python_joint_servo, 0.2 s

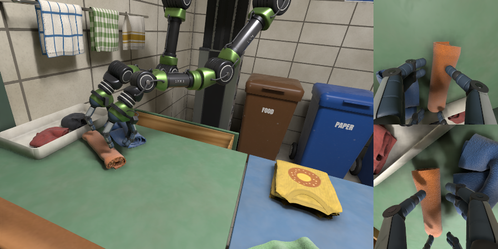R joints 7 4 102 -16 -60 -159, 573 -313 872, 13 -6 -99, -89 43 -14, 38, tips 0 -28 146, 12 27 147, -12 27 146. L joints -36 34 59 -11 -45 -165, 643 -169 871, 13 -6 -99, 89 -43 14, 38, tips 0 28 146, 12 -27 147, -12 -27 146. Torso joints 656. Base. Camera 1179 264 1273, -86 -29 -43, -36 93 8
right.servo_j([0.118, 0.065, 1.783, -0.281, -1.049, -2.777])
right.gripper.move(0.038)
right.move_thumb(0.000, -0.028, 0.146)
right.move_index(0.012, 0.027, 0.147)
right.move_middle(-0.012, 0.027, 0.146)
left.servo_j([-0.634, 0.586, 1.027, -0.199, -0.791, -2.879])
left.gripper.move(0.038)
left.move_thumb(0.000, 0.028, 0.146)
left.move_index(0.012, -0.027, 0.147)
left.move_middle(-0.012, -0.027, 0.146)
torso.move(0.656)
base.move(0.000, 0.000, 0.000)

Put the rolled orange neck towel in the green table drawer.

right.servo_j([0.117, 0.063, 1.788, -0.281, -1.051, -2.777])
right.move_middle(-0.012, 0.026, 0.146)
left.servo_j([-0.635, 0.583, 1.035, -0.198, -0.795, -2.880])
